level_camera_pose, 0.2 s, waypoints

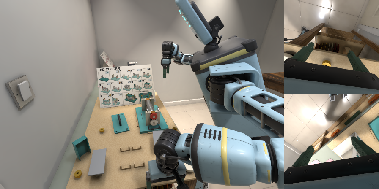R 182 317 1020, 0 100 0, -36 0 -93, 110. L 65 501 285, -1 100 6, -99 0 -15, 100. Base. Camera 1359, -1 43 90, 100 3 0
R546579505500600500464500407110 L516625321499600506401500485100 B500500500

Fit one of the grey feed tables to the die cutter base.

L516625324499600507401500485100
